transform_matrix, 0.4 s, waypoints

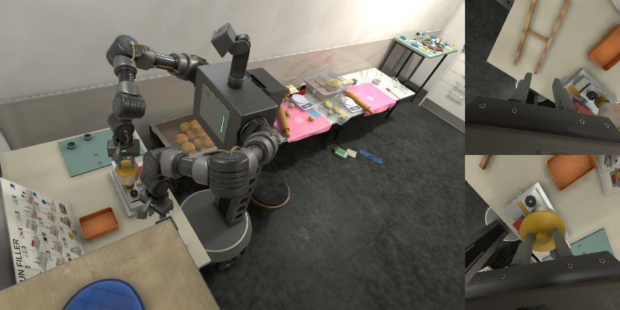R 510 3 229, 0 0 -100, 94 -33 0, 37. L 487 253 202, 0 0 -100, 43 -90 0, 41. Base. Camera 684 779 1118, -48 -52 -71, -83 53 17
right matrix: 0.335 0.942 0.002 0.510 0.942 -0.335 0.001 0.003 0.001 0.002 -1.000 0.229; gripper: 0.037
left matrix: 0.904 0.428 -0.001 0.487 0.428 -0.904 0.000 0.253 -0.001 -0.001 -1.000 0.202; gripper: 0.041
base: 0.000 0.000 0.000

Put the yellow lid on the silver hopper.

right matrix: 0.338 0.941 -0.003 0.510 0.941 -0.338 0.002 0.003 0.001 -0.004 -1.000 0.233; gripper: 0.040
left matrix: 0.903 0.430 -0.005 0.487 0.430 -0.903 0.003 0.253 -0.003 -0.005 -1.000 0.202
